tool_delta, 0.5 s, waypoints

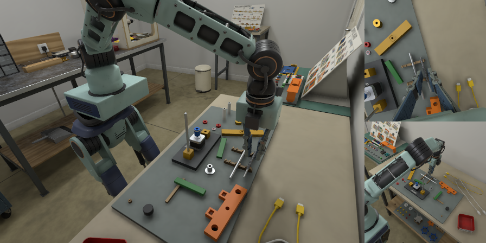R 181 408 456, 7 99 12, 83 1 -55, 18. Base. Camera 475, -4 53 84, 100 7 0

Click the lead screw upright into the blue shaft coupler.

R496497531500500497500 B500500500
